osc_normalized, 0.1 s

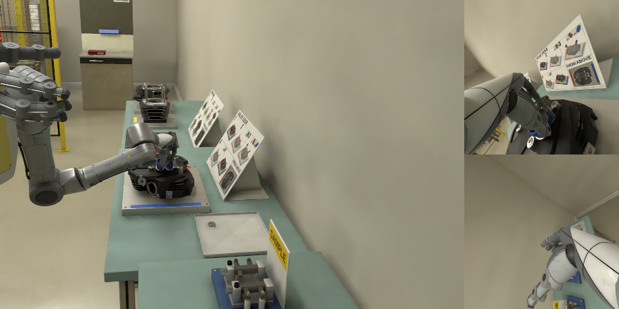R 528 -141 673, 67 74 -5, 66 -63 -40, 104, tips 9 -10 133, 25 112 135, 7 113 135, -11 113 131. L 174 758 175, -8 40 -91, -8 -91 -40, 11, tips 16 -30 122, 18 -69 124, 6 -47 75, -11 -45 66. Base. Camera 989 -608 790, -36 87 -35, 92 40 5

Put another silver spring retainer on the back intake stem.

[0.000, 0.000, 0.000, 0.000, 0.000, 0.000, -1.00, 0.000, 0.000, 0.000, 0.000, 0.000, 0.000, 0.000, 0.000, 0.000, 0.000, 0.000, 0.000, 0.000, 0.000, 0.000, 0.000, 0.000, 0.000, 0.84, 0.000, 0.000, 0.000, 0.000, 0.000, 0.000, 0.000, 0.000, 0.000, 0.000, 0.000, 0.000, 0.000, 0.000, 0.000]
